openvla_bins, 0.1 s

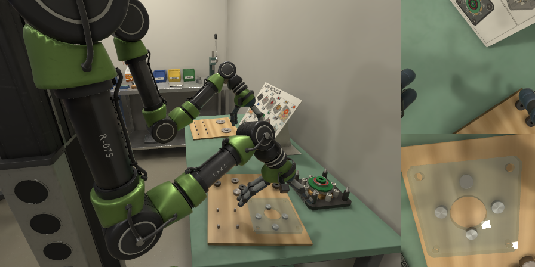R 216 208 627, 3 91 41, -100 2 5, 126, tips 0 -102 128, 12 99 131, -12 98 131. L 203 -42 924, 20 87 45, 76 15 -63, 111, tips 0 65 146, 12 -64 147, -12 -64 147. Base. Camera 515, -3 -91 -41

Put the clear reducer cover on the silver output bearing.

128 128 128 128 128 128 254 128 130 129 128 126 129 128 125 130 128 128 128 128 128 128 226 128 128 128 128 128 128 128 128 128 128 128 128
